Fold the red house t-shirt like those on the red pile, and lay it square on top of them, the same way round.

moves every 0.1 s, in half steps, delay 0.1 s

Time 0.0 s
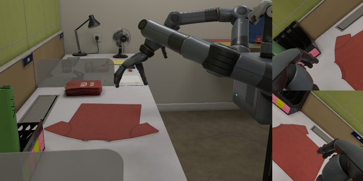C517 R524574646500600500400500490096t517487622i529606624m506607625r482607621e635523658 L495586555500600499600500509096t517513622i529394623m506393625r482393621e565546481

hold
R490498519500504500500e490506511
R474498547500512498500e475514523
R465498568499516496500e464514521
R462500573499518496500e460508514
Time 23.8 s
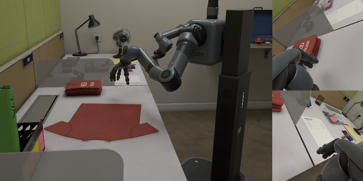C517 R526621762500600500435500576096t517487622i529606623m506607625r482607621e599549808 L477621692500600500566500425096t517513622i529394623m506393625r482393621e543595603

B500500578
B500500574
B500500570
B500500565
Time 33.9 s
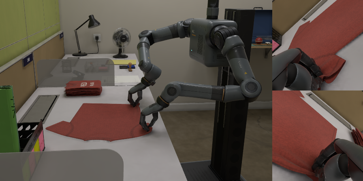C517 R498650670500600500400500505000t516551618i524555624m506554623r487553621e517563750 L516650589500600500600500495000t518453619i525440625m506443623r487446621e629602583

Rt505519489m500492496 Lt504477488i498522491r500501500
R500500500i499482492r500499500 Lm500510496
Rt505520489m500492496
Lt504477487i498523490r500501500
Ri498481491m500491496r500499500 Lt504476487m500511495
Lr500501500
Rt505520488
hold
Lr500501500
R498502500
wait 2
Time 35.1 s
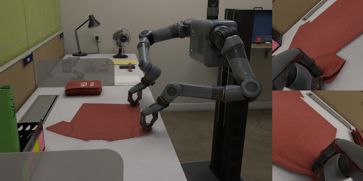C517 R498650670500600500400500505000t516551618i524554624m506554624r487551621e517563750 L516650589500600500600500495000t518453620i525440625m506444624r487449621e629602583

R498498500 L496494499
R498494500 L494488499
R496490501 L494484499
R498490500r500499500 L494482501
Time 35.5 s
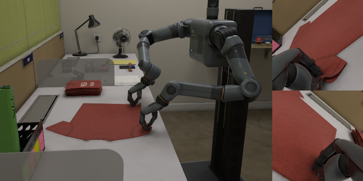C517 R498649670500600500400500505000t516551618i524555624m506554624r487551621e516563750 L515649589500600500600500495000t518453620i525440625m506444624r487449621e629602582

R498490500 L494480501
R496488501 L492480500
R494488499 L486476501
R492488500r500502500 L478472501
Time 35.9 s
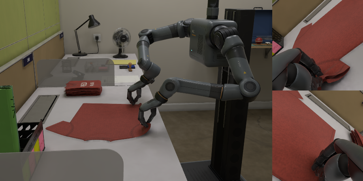C517 R497646671500600500400500505000t516551618i524555624m506554624r487550621e516561751 L514644589500600500600500495000t518453620i525440625m506444624r487449621e627601581

R490488500t505518490i499482492 L473470500
R492488500t503511494i499487495m500494498 L474468502
R492488500t502504497i499492497m500497499 L476468502
R492486500t501496500i500496499m500499500 L474468502
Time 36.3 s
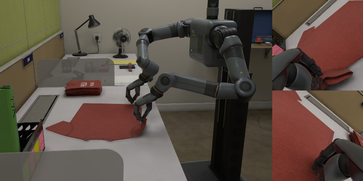C517 R495644671500600500400500505000t516551619i524555624m506554624r487551621e516560752 L508638590500600500600500495000t518453620i525440625m506444624r487449621e621601579

R492486500t500490503i500500501m500501501 L473468500
R492488502i500501501 L474470502
R490490502t499492502 L472474503
R488490501t499494502i500498501m500498501 L467478502
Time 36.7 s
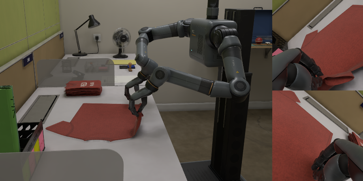C517 R493641671500600500400500505000t516542621i524556625m506554625r487552621e516558752 L502631590500600500600500495000t518453620i525440625m506444624r487449621e614600577

R485492499 L466480502
R485492499t500497502i500497500m500497500 L467480502
R488492501t501499501 L467478502
R488490503t501501500i500498499 L466478502
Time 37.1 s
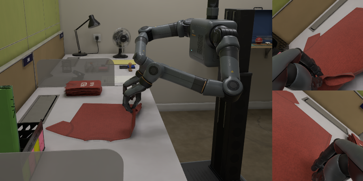C517 R490639671500600500400500505000t515537623i524554626m506552625r487552621e516557753 L495627590500600500600500495000t518453620i525440625m506444624r487449621e606599576

R488490501t501502500 L466480502
R488492501t501503500 L469482501
L482488500
Rt501503501i500499500
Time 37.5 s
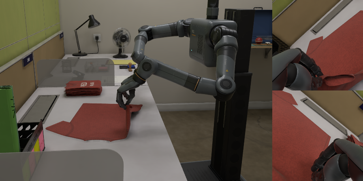C517 R488638671500600500400500505000t516539623i524552625m506552625r487552621e516556753 L488622591500600500600500495000t518453620i525440625m506444624r487449621e598598576

Rt500503501 L502500500
Rt500501500i500497499m500499499 L500500500
Rt502513495i499491496m500496497
Rt501510496i499493497m500497498
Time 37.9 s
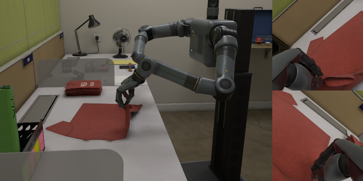C517 R488637671500600500400500505000t516540624i524552625m506551625r487552621e516556753 L488622591500600500600500495000t518453620i525440625m506444624r487449621e597598576

Rt501508497
Rt501502499i500497499m500499500
L502498500
Rt501502499i500498499m500499500
R506498490500500502500t500501499i500499500m500501500r500501500
R515498476499500506500t500500499i500501500m500502500r500502500
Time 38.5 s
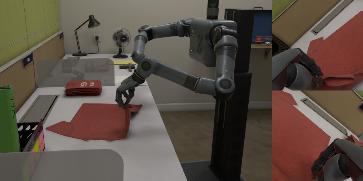C517 R488637671500600500400500505000t516540623i524552625m506550624r487552621e516556753 L488622591500600500600500495000t518453620i525440625m506444624r487449621e597598576

R521496468500500510500t500493500i501508500m500509500r499508500
R521496468500500510500t501498501i500503500m500504500r500503500
R521496468500500510500t501493501i501508500m500508500r499507500
R521498468500500508500t500498501i500503500m500503500r500503500
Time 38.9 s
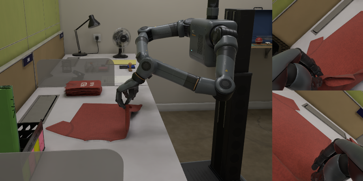C517 R492637664493600500400493505004t517537623i524556625m506556624r487557621e515557747 L488622591500600500600500495000t518453620i525440625m506444624r487449621e597598576

R519498469500500508500t500492500i501508500m500508500r499508500
R519498469500500510500t500499500i500502500m500501500r500501500
R521496468500500510500t500494500i501506500m500506500r499506500
R522496470500500508500t500499500i500501500m500501500r500501500
